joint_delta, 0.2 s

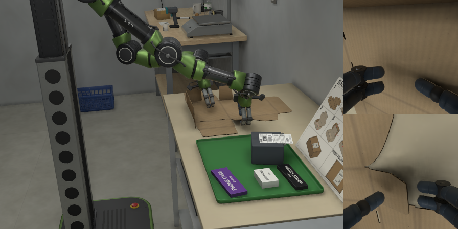R joints 8 40 31 54 -86 71, 658 -178 841, 0 25 -97, 0 -97 -25, 44, tips 0 -31 130, 12 30 131, -12 30 131. L joints -23 14 78 -18 -90 -66, 552 10 834, 15 -42 -90, 6 91 -41, 40, tips 0 28 128, 12 -30 131, -12 -29 131. Torso joints 701. Base. Camera 209 -1882 1589, 8 92 -38, 99 -11 -5

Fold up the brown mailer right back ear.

R456479544455544539499t500500500i500499500m500500500 L504500475515528500520t500522507i500500500m500500500 T499 B500500500
